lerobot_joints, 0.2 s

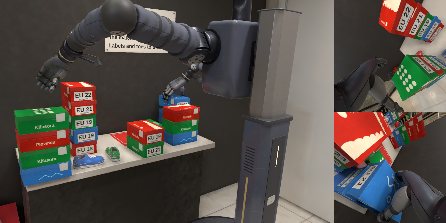R joints 63 39 -69 88 77 -54 -54, 615 -129 204, 40 -11 -91, 5 99 -9, 96, tips 15 -16 121, 21 110 121, 4 108 125, -12 107 122, -28 104 102. L joints 55 111 -65 112 62 -48 3, 386 637 337, -6 56 -83, -99 6 11, 96, tips 15 26 115, 21 -119 116, 4 -119 117, -12 -120 113, -28 -114 95. Torso joints 654. Base. Camera -664 855 508, 78 -57 -23, -58 -81 4
{"right_j1.pos": 62.5, "right_j2.pos": 38.8, "right_j3.pos": -69.4, "right_j4.pos": 87.6, "right_j5.pos": 77.3, "right_j6.pos": -53.8, "right_j7.pos": -54.1, "right_grip.pos": 100, "right_thumb_x.pos": 15.3, "right_thumb_y.pos": -16.2, "right_thumb_z.pos": 120.9, "right_index_x.pos": 21.2, "right_index_y.pos": 110.4, "right_index_z.pos": 120.5, "right_middle_x.pos": 4.5, "right_middle_y.pos": 107.8, "right_middle_z.pos": 125.0, "right_ring_x.pos": -11.8, "right_ring_y.pos": 107.3, "right_ring_z.pos": 121.8, "right_little_x.pos": -28.1, "right_little_y.pos": 104.4, "right_little_z.pos": 102.2, "left_j1.pos": 55.4, "left_j2.pos": 111.3, "left_j3.pos": -65.4, "left_j4.pos": 111.9, "left_j5.pos": 62.1, "left_j6.pos": -48.0, "left_j7.pos": 3.3, "left_grip.pos": 100, "left_thumb_x.pos": 14.7, "left_thumb_y.pos": 25.8, "left_thumb_z.pos": 115.5, "left_index_x.pos": 21.0, "left_index_y.pos": -119.0, "left_index_z.pos": 116.1, "left_middle_x.pos": 4.0, "left_middle_y.pos": -119.4, "left_middle_z.pos": 117.1, "left_ring_x.pos": -12.2, "left_ring_y.pos": -119.6, "left_ring_z.pos": 113.4, "left_little_x.pos": -27.7, "left_little_y.pos": -114.0, "left_little_z.pos": 95.1, "t1.pos": 653.5, "forward.pos": 0.0, "left.pos": 0.0, "turn_left.pos": 0.0}

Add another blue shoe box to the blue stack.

{"right_j1.pos": 61.7, "right_j2.pos": 39.1, "right_j3.pos": -69.7, "right_j4.pos": 88.1, "right_j5.pos": 75.9, "right_j6.pos": -52.9, "right_j7.pos": -52.6, "right_grip.pos": 99, "right_thumb_x.pos": 13.2, "right_thumb_y.pos": -6.2, "right_thumb_z.pos": 122.9, "right_index_x.pos": 20.7, "right_index_y.pos": 104.9, "right_index_z.pos": 122.5, "right_middle_x.pos": 4.7, "right_middle_y.pos": 98.0, "right_middle_z.pos": 125.9, "right_ring_x.pos": -11.3, "right_ring_y.pos": 100.7, "right_ring_z.pos": 123.4, "right_little_x.pos": -28.1, "right_little_y.pos": 104.7, "right_little_z.pos": 102.3, "left_j1.pos": 55.4, "left_j2.pos": 111.4, "left_j3.pos": -65.4, "left_j4.pos": 112.0, "left_j5.pos": 62.1, "left_j6.pos": -47.9, "left_j7.pos": 3.3, "left_grip.pos": 100, "left_thumb_x.pos": 15.1, "left_thumb_y.pos": 25.4, "left_thumb_z.pos": 115.1, "left_index_x.pos": 21.0, "left_index_y.pos": -119.0, "left_index_z.pos": 116.1, "left_middle_x.pos": 4.1, "left_middle_y.pos": -120.0, "left_middle_z.pos": 117.7, "left_ring_x.pos": -12.1, "left_ring_y.pos": -119.6, "left_ring_z.pos": 113.4, "left_little_x.pos": -28.3, "left_little_y.pos": -116.0, "left_little_z.pos": 93.1, "t1.pos": 653.6, "forward.pos": 0.0, "left.pos": 0.0, "turn_left.pos": 0.0}
